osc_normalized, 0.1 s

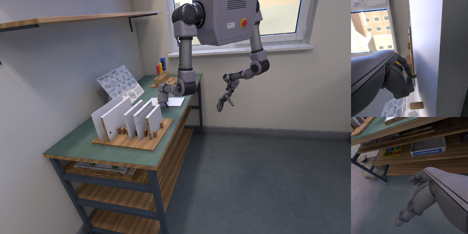R 147 -159 737, -69 36 -63, 69 60 -41, 96, tips 15 -12 123, 26 105 124, 5 106 125, -16 106 122, -40 102 103. L 490 229 832, 85 21 -49, -36 90 -23, 0, tips 16 -38 107, 22 -54 109, 5 -45 63, -12 -43 56, -28 -40 51. Base. Camera -859 802 1417, 79 -40 -47, -50 -86 -11

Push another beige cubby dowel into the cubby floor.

[0.000, 0.000, 0.000, 0.000, 0.000, 0.000, -1.00, 0.000, 0.000, 0.000, 0.000, 0.000, 0.000, 0.000, 0.000, 0.000, 0.000, 0.000, 0.000, 0.000, 0.000, 0.000, 0.000, 0.000, 0.000, 0.000, 0.000, 0.000, 1.00, 0.000, 0.000, 0.000, 0.000, 0.000, 0.000, 0.000, 0.000, 0.000, 0.000, 0.000, 0.000, 0.000, 0.000, 0.000, 0.000, 0.000, 0.000]
